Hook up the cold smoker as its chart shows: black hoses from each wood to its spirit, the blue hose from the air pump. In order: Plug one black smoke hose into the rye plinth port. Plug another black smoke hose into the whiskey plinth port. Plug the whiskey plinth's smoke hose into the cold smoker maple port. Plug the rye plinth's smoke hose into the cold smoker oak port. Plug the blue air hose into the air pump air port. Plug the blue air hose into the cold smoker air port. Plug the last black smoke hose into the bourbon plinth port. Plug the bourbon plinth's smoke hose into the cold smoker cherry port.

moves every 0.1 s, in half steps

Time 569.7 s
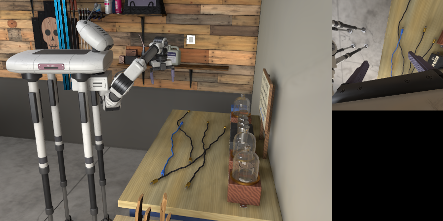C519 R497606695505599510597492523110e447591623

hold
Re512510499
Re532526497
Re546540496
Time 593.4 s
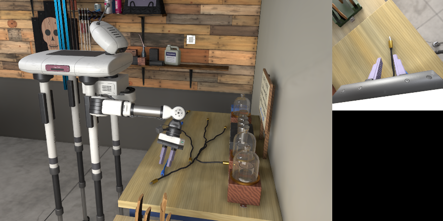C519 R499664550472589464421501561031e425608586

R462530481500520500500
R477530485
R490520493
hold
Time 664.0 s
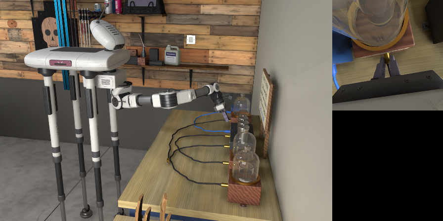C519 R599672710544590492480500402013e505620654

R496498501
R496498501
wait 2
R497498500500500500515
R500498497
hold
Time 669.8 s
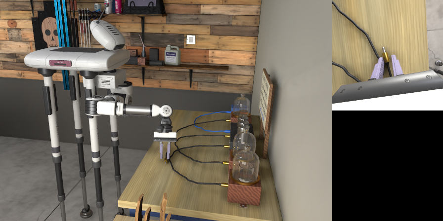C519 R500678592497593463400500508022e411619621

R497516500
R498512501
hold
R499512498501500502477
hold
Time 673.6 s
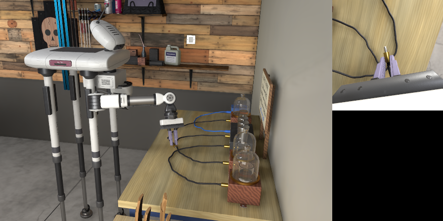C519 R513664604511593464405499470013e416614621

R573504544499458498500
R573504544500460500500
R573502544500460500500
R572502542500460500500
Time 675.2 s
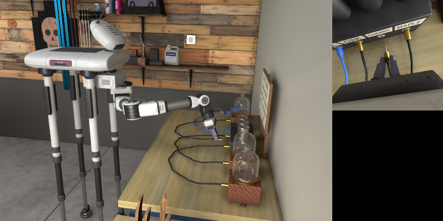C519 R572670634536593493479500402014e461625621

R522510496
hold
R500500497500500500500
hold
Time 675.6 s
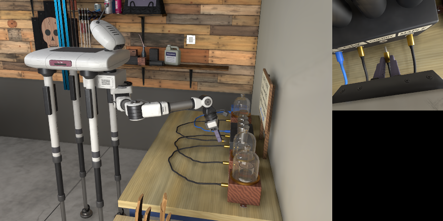C519 R575671634537593492480500402014e464625622

hold
hold
R506500501
R513500501
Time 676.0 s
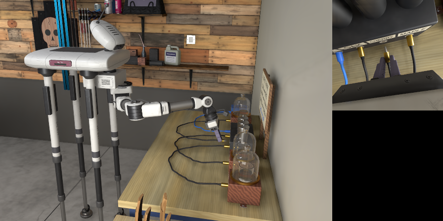C519 R575671634537593492480500402014e464625622

R517500500
R516500498
R515500497
R515500497
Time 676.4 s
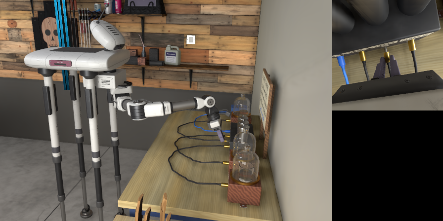C519 R578671633537593492480500402014e467625623

hold
hold
hold
R509500499
R516500498500500497500
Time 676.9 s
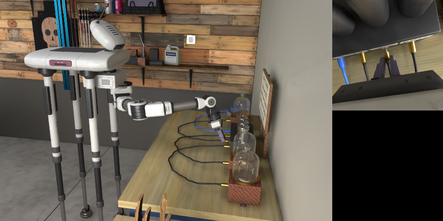C519 R579671633536593492480500402014e468625624

R523500498499500496500
R529500496499498491500
R529500496499498491500
R534500496
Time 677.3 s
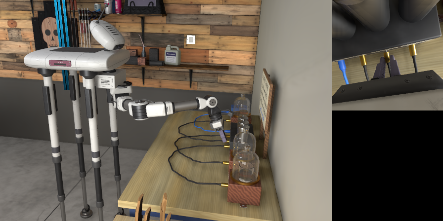C519 R581671632537593493480500402014e470626625

R534500496497500490500
hold
hold
hold
R526504499
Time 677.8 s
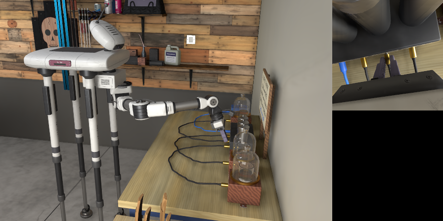C519 R583671632537592492480499402013e471626625

R528504497500500493500
hold
hold
hold
R513502501499500496500
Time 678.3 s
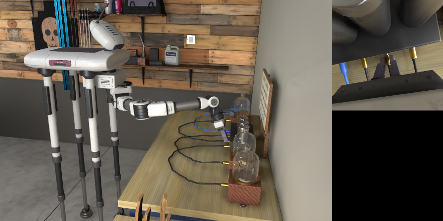C519 R583671632537593492480500402013e472626625

R503500500500500500510
R501500502500500500508
hold
hold
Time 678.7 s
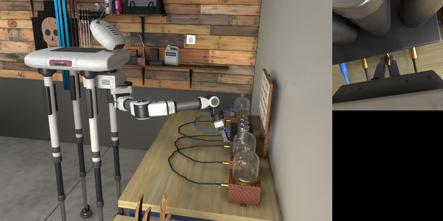C519 R583671632536593492479499402016e472625626

hold
hold
R499500498
R497504500
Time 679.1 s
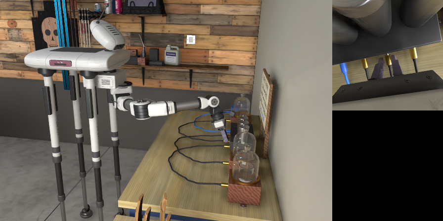C519 R583671632537593492480500402021e472625625

R496506498
R494508499
R494508499
hold
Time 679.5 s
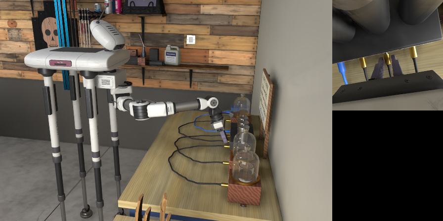C519 R582672632537593492480500402021e471626625

hold
R500500500
R500500500500500500479
hold
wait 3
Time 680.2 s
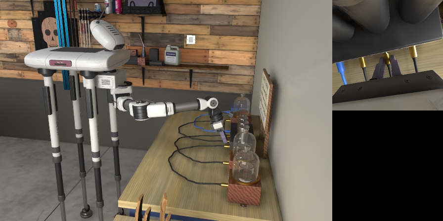C519 R582672632537593492480500402015e470626625

hold
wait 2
R504500499500500497500
R512500499499500496500
R520500498500500493500
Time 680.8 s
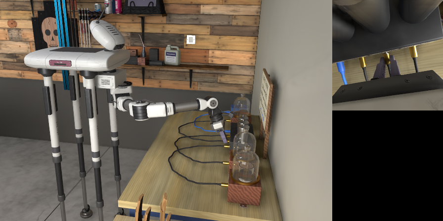C519 R582672632537593492480500402013e470626625

R526500496
R531500495499500491500
hold
hold
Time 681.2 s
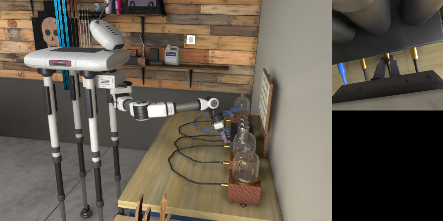C519 R583672632537593493480500402014e472627625

hold
hold
R512500496499500496500
R503500498500500500500
R499500498
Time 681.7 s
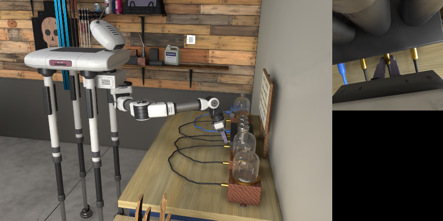C519 R583672632536593493480500402014e472626625

R497502500500500500500
R497502500
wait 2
R499500498500500500514
R502500499
hold
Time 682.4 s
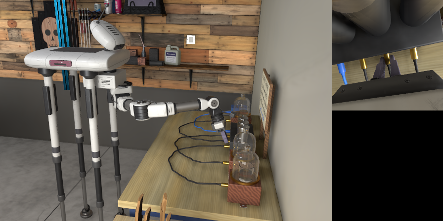C519 R583672632537593493480500402021e471626625

hold
hold
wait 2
R494486502
R485466503e489492495
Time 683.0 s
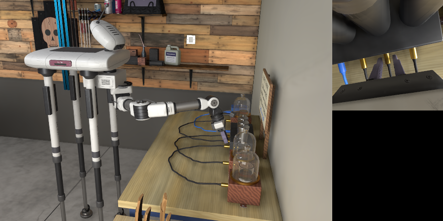C519 R583671632537593493480500402028e471626625

R469440505e477478492
R456426507
R442414512
R430412516
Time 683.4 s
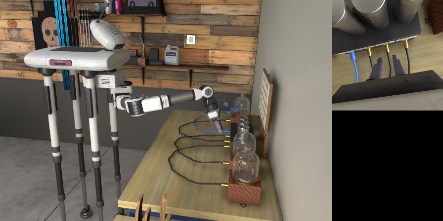C519 R573656634537593493480500402028e465620623

R426422516
R429434514
R447452511
R463468507
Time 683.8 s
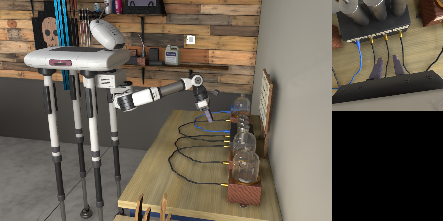C519 R561643636537593493480500402028e453613622

R482484506
hold
hold
hold
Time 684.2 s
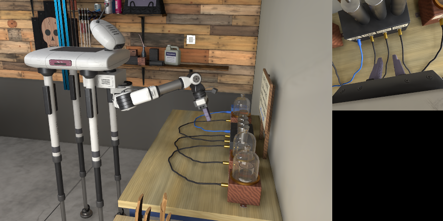C519 R559642637537593493480500402028e452612621

hold
hold
hold
hold
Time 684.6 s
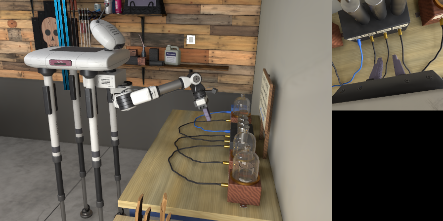C519 R559642637537593493480500402028e452612621

hold
hold
hold
hold
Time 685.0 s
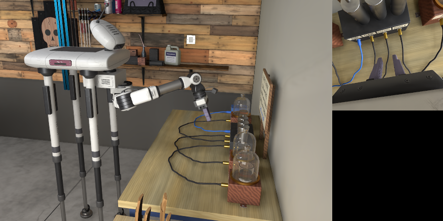C519 R559642637537593493480500402028e452612621

done
